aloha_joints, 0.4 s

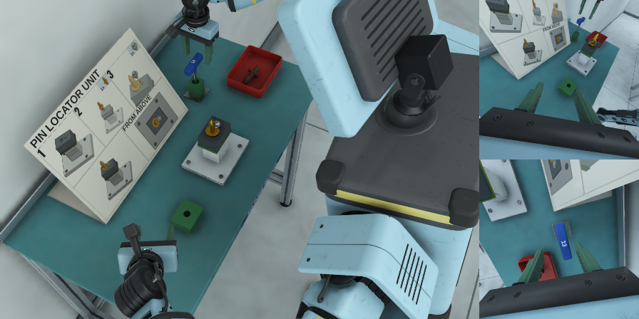R joints 112 32 -109 64 -74 78 -58, 602 -269 1013, 1 7 -100, 100 -7 1, 60. L joints 60 78 -57 118 -67 38 -44, 441 255 1031, 37 -74 -57, -89 -45 0, 60. Torso joints 493. Base. Camera 87 589 2023, 22 -49 -84, -91 -41 0
[1.045, 1.359, -0.998, 2.058, -1.174, 0.659, -0.764, 0.54, 1.946, 0.564, -1.901, 1.109, -1.291, 1.353, -1.006, 0.54, 0.493, 0.000, 0.000, 0.000]

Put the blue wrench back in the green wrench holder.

[1.048, 1.362, -0.995, 2.062, -1.175, 0.659, -0.760, 0.54, 1.976, 0.885, -1.814, 1.416, -1.183, 1.228, -0.949, 0.54, 0.492, 0.000, 0.000, 0.000]
